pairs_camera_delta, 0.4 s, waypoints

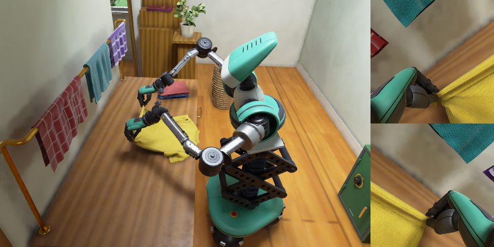R -249 -112 1548, -26 77 58, -96 -24 -11, 0, tips 14 38 125, 23 50 126, 2 48 126, -13 47 121, -28 49 109. L -262 64 1312, -25 77 58, 97 24 10, 0, tips 14 -39 125, 24 -50 126, 4 -51 126, -12 -47 122, -27 -48 109. Base. Camera 1737, 2 -81 -59

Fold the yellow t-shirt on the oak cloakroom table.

R: position x=-41 y=+28 z=+22 rotation rx=-0.3 ry=+0.7 rz=-1.1 thumb thumb_x=+5 thumb_y=+31 thumb_z=-15 index index_x=-4 index_y=-19 index_z=-9 middle middle_x=+3 middle_y=-9 middle_z=-5 ring ring_x=+0 ring_y=+0 ring_z=+0 little little_x=+0 little_y=+0 little_z=+0 | L: position x=-40 y=+27 z=+23 rotation rx=-0.1 ry=+0.7 rz=-0.9 thumb thumb_x=+4 thumb_y=-34 thumb_z=-16 index index_x=-5 index_y=+17 index_z=-8 middle middle_x=+1 middle_y=+10 middle_z=-5 ring ring_x=+0 ring_y=+0 ring_z=+0 little little_x=+0 little_y=+0 little_z=+0 | base forward=+0 left=+0 turn_left=+0.0
